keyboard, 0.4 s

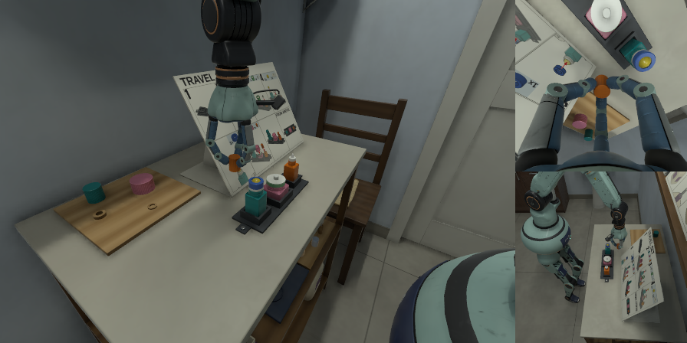R -47 226 446, -2 100 0, -32 0 -95, 19, tips 0 -16 146, 16 8 146, -15 9 146. Base. Camera 1144, 1 50 86, 100 -1 0

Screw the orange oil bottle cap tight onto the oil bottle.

> d85 r14 w47 i1 q13 x15 index -1 1 0 middle -1 -1 0
